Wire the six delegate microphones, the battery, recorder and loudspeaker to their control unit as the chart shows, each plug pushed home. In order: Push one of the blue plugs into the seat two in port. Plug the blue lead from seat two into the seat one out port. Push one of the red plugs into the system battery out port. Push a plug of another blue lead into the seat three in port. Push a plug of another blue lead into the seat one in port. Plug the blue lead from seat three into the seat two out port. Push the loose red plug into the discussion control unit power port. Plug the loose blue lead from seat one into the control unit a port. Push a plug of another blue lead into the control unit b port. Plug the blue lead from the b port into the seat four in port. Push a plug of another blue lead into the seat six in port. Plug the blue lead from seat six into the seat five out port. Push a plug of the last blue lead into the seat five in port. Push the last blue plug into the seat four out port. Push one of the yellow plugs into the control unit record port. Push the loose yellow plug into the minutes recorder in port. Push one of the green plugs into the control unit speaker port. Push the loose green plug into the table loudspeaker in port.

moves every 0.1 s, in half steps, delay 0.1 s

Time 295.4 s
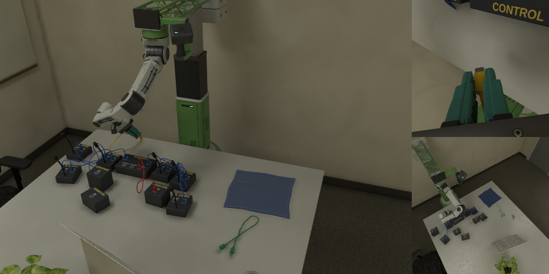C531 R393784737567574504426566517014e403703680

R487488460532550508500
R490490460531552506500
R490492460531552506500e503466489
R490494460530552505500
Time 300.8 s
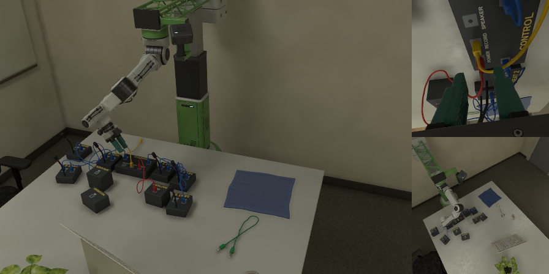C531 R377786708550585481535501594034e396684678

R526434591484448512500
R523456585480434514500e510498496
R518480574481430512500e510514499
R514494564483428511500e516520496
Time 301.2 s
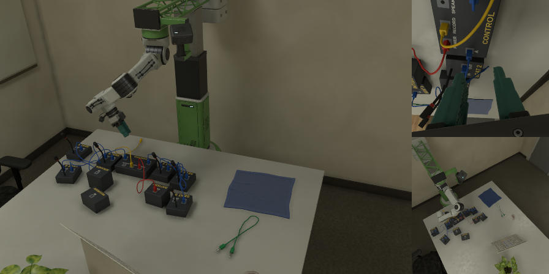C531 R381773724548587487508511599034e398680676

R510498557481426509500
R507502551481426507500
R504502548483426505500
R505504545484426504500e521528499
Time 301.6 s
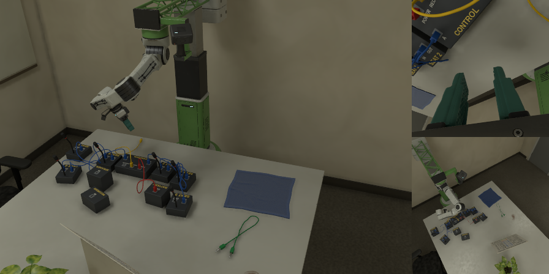C531 R384772738544590501450524583034e401685676

R505506543486426500500e521526499
R505510540486426497500
R503512538487426495500
R502512537487426493500
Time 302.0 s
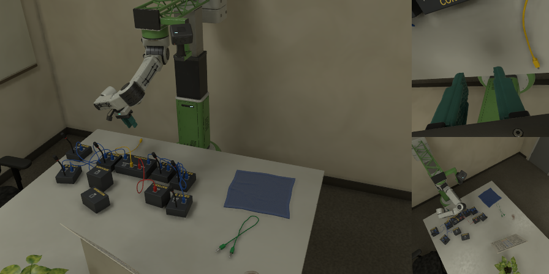C531 R385773747540591513415531542034e406691676

R501512535488426490500
R499512534489428488500e527534505
R499514534490428487500e530534505
R501516533492428483500e531536506
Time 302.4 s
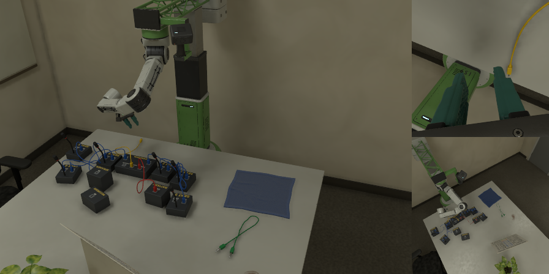C531 R385776755535590525408538490034e412699677

R499516531492428480500e535536505
R501516530493428479500e535536511
R501518530493428479500
R498518530494430476500
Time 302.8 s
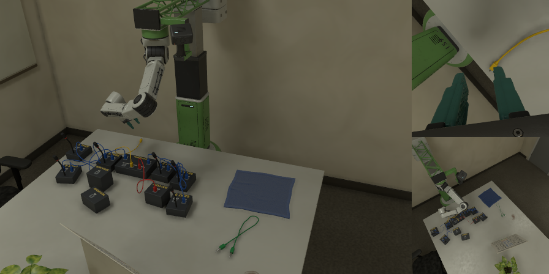C531 R385780762530588538432548444034e419707678

R496520528495430472500
R498522527498432469500
R498522527498432469500
R498522527498434466500
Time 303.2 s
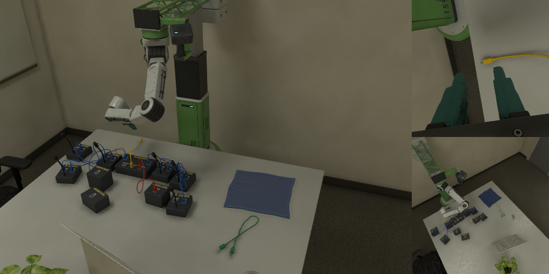C531 R385784767526584547473553420034e427716682

R497524525499434465500e535534522
R497526523502436462500e533532523
R498526524502438459500
R498524524504438458500
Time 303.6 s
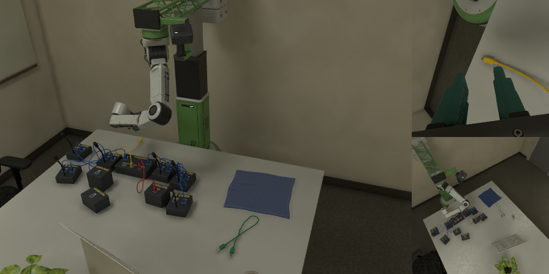C531 R384789773520578560534552421034e434723687

R497526523502440456500
R497530523504442455500
R497536523505442453500
R495546521505444451500
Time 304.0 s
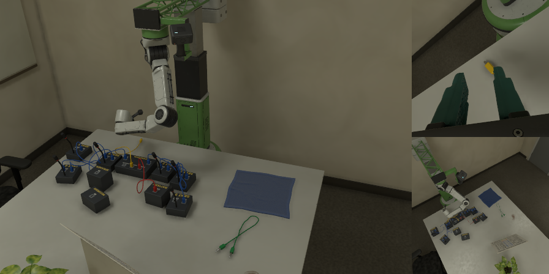C531 R384795778515570569578534448034e441731693

R495556521507448452500
R498564516505462462500
R500562508503476475500
R498540504502488487500
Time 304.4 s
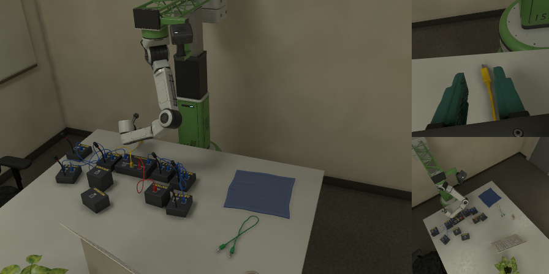C531 R383807782511563577598505482034e444739702

hold
hold
hold
hold
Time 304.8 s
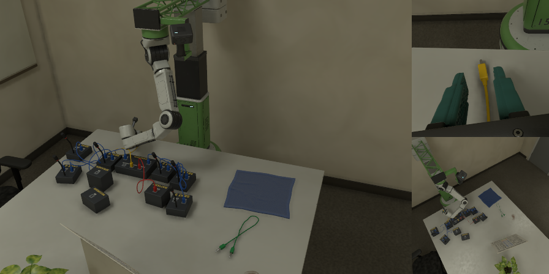C531 R383812783510561578599500487034e444741704

R505524523500496503500
R510548543500492503500
R506546541
R502534526
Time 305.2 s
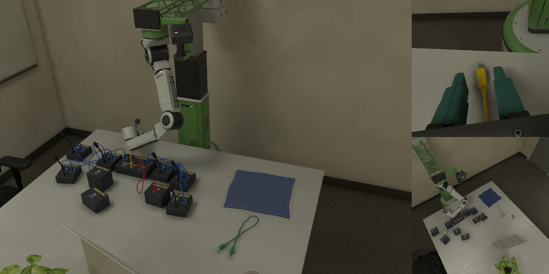C531 R384818788507561579600501490034e445744708

R501522513
R501516504
R500508500
hold
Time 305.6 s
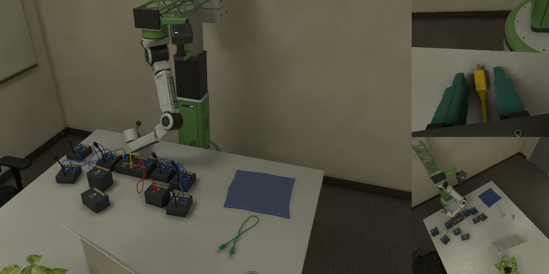C531 R384823791507561579600501491034e445747711

hold
R500500500500500500466
hold
hold
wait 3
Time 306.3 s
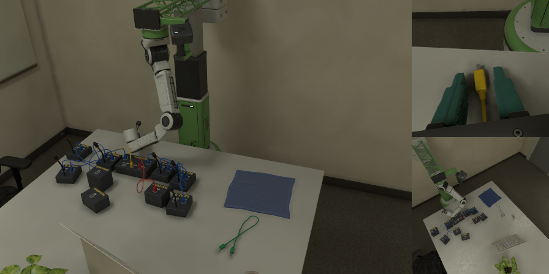C531 R385823791507561579600501490031e444747711

hold
hold
hold
hold
R511472497497500500500
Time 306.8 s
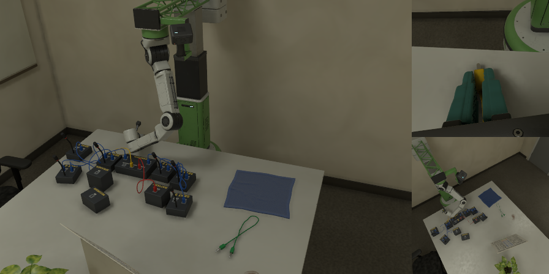C531 R384823790507561579600501490012e444747711

R524440494494500500500e540478484
R534412481486504502500e549460467
R536398466477508502500e534442446
R534396446466510502500
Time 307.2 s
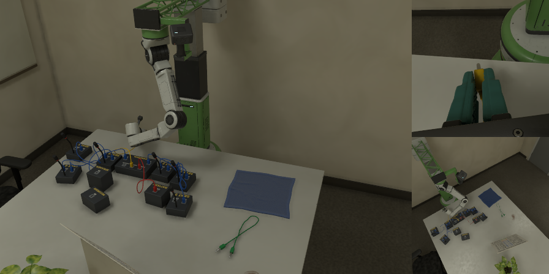C531 R389812789507566575599501490012e451742707

R527402430457514505500
R516412413453516509500
R507420397452518510500
R497432387452520510500
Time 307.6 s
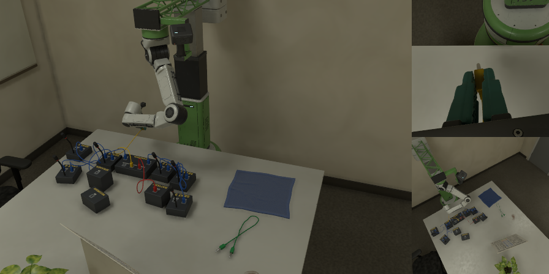C531 R394791774509585552598501481012e452726692

R492442381457522510500
R485450377463522510500
R479458374469520511500
R473468373474520511500e512408472
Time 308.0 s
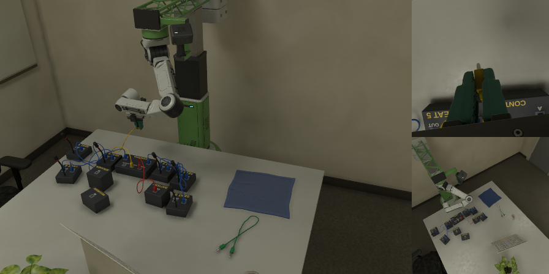C531 R393778749507597522594501466012e449708681

R472476372479520509500e517414481
R468482373483518508500e516426488
R465488373483516508500e513440493
R462494373484516510500e511454497
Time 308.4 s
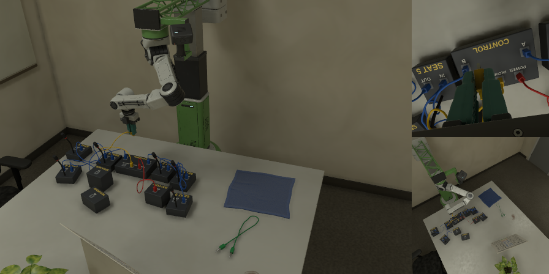C531 R387773722502600506588501453012e452690677

R459500376483514511500e511466497
R456508376481514512500e499480499
R452512377480514514500e499494499
R451518379478512515500e496504498
